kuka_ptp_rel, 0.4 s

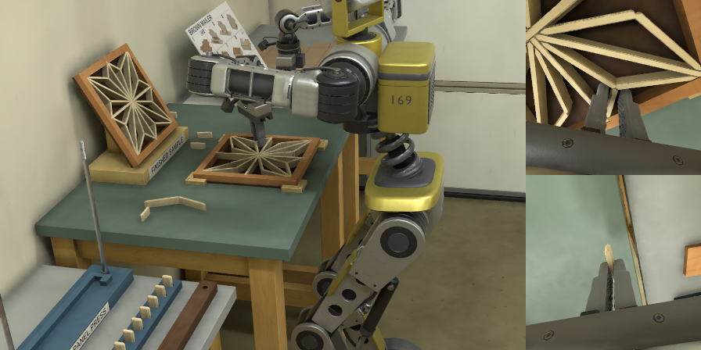R joints 68 94 -71 122 -90 87 30, 314 -400 64, 0 0 -100, -2 -100 0, 5. L joints 94 -6 -104 88 -81 71 -43, 330 -124 23, -7 -7 -99, 70 -71 0, 14. Torso joints 371. Base. Camera -248 1648 815, 28 -86 -43, -96 -28 -6

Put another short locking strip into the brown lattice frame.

R: PTP_REL {A1 -0.30, A2 -3.76, A3 0.84, A4 7.25, A5 -2.16, A6 0.54, A7 18.43}
R: GRIP(0.0)
L: PTP_REL {A1 3.46, A2 0.63, A3 2.86, A4 -4.30, A5 4.38, A6 4.62, A7 -11.16}
L: GRIP(12.7)
